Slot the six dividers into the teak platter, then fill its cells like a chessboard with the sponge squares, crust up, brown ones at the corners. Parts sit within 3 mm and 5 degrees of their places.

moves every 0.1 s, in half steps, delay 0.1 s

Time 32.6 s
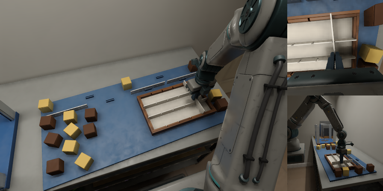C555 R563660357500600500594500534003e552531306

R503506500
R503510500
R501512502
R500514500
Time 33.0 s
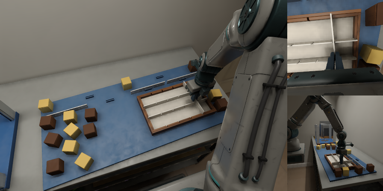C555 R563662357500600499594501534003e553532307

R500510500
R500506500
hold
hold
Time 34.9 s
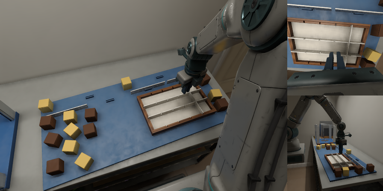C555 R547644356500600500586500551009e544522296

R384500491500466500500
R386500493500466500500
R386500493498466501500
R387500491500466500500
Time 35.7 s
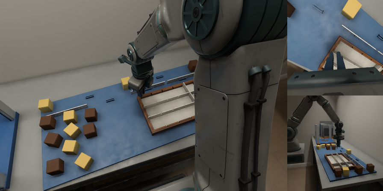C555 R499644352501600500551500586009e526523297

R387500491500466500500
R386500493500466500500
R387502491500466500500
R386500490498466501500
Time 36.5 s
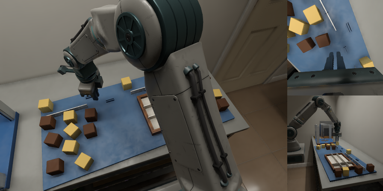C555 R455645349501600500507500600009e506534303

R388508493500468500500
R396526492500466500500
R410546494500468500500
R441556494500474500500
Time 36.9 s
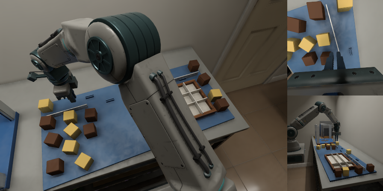C555 R429647347501600500480501598009e493545306

R472550497501482502500
R494530499501490502500
hold
hold
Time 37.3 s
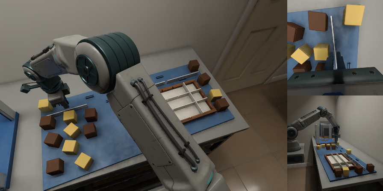C555 R420656346501600500466501594009e486554308

hold
hold
hold
R499514498
R499528498
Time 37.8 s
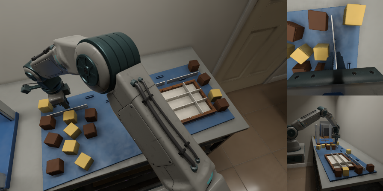C555 R421657346501600500466500594009e486554308

R499540498
R500540500
R500536500
R500526500
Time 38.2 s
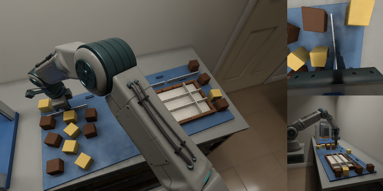C555 R420665346501600500466500594009e484558309

R500514500
hold
hold
R500498500500500500491
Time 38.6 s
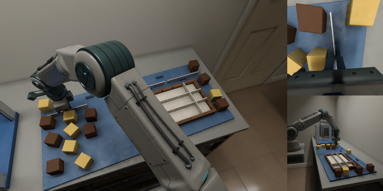C555 R420667346501600500466500594009e483560310

hold
hold
hold
R503500500
hold
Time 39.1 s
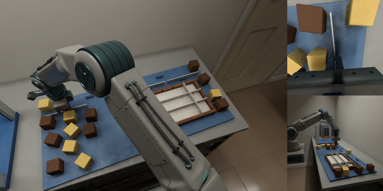C555 R420667346501600500466500594003e483560310

hold
hold
R500480500
R503456500
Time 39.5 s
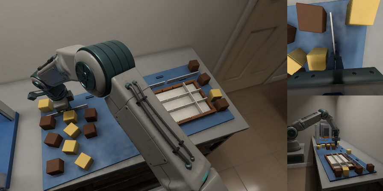C555 R421667346501600500466501594003e484560310

R518430500500510500500
R542420501500522500500
R575440503500530500500
R602470505500536500500
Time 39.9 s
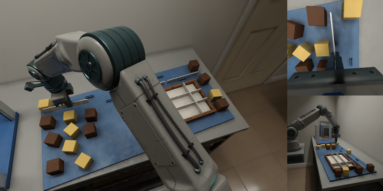C555 R426653346501600500476500597003e488551307

R613490506500538500500
R616496506498540501500
R616500506497540500500
R616500506499538498500
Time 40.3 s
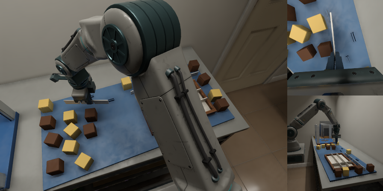C555 R450651347500600500504500600003e501538304

R616500506499538498500
R616500503500538500500
R617500505500538500500
R616500506500538500500
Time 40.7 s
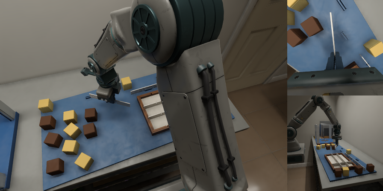C555 R474651348500600500531500595003e512531302

R616498506500540500500
R616500506500540500500
R616500503499538498500
R615500504499538498500
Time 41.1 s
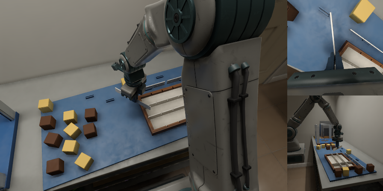C555 R498651350500600500557500582003e523526299

R615500504500538500500
R616498506500538500500
R617500505500538500500
R617500505500538500500
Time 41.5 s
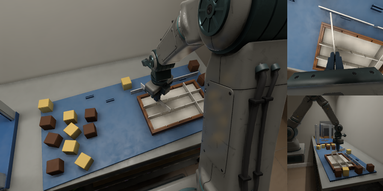C555 R522651351500600499577501564003e533523298

R615504504500538500500
R609506504499538498500
R586514504499530498500
R557520503500522500500
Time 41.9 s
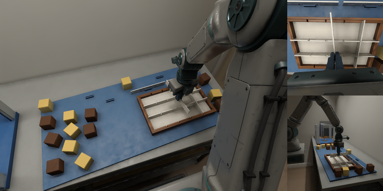C555 R545652352500600499592501540003e542523298

R528516500
R508506501502504499500
R500500500
hold
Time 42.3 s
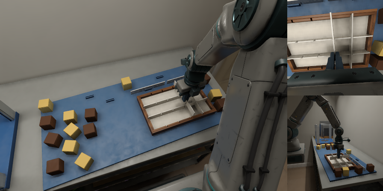C555 R551655352500600499594500533003e545525300

R500500500
R500506500
R498514501
R498522501
R498522501
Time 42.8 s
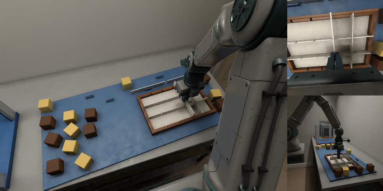C555 R550656352500600499594500534003e545526301

R500518500
R500514500
R500510500
R497504500
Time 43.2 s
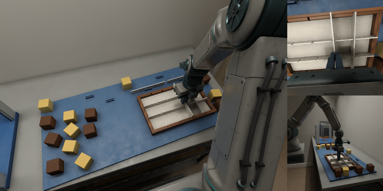C555 R550660352500600499594500534003e545528304

R496506498
R494506499
R493506498
hold
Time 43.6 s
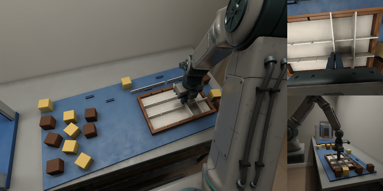C555 R550660352500600499594500534003e545528304

R500502500
R503504500
R503510500
R502512499
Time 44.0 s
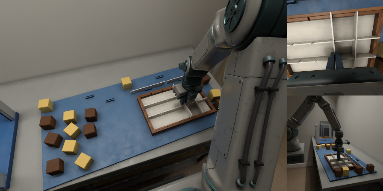C555 R550661352500600499594500534003e545529305

R500512500
R500512500
hold
hold
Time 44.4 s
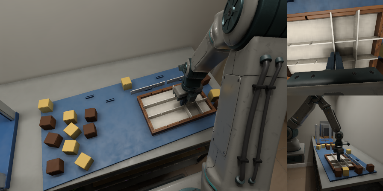C555 R550664352500600499594500534003e545530307

hold
R500500500500500500512
hold
hold
